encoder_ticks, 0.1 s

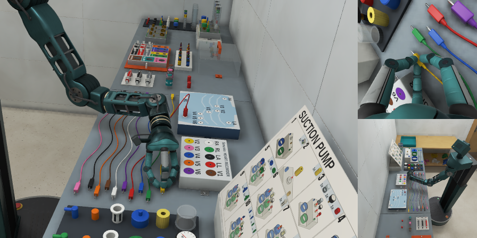R joints 33 27 72 -69 -64 -108, 449 -440 18, -3 -59 -81, 4 81 -59, 8, tips 0 -8 152, 12 7 152, -13 7 152. Torso joints 628. Base. Camera 242 -1289 705, 23 85 -48, 97 -22 9
2425,2358,2867,1259,1324,821,8,0,-8,152,12,7,152,-13,7,152,628,0,0,2048

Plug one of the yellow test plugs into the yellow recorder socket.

2425,2360,2894,1275,1313,788,0,0,-4,150,5,3,149,-6,3,149,628,0,0,2048
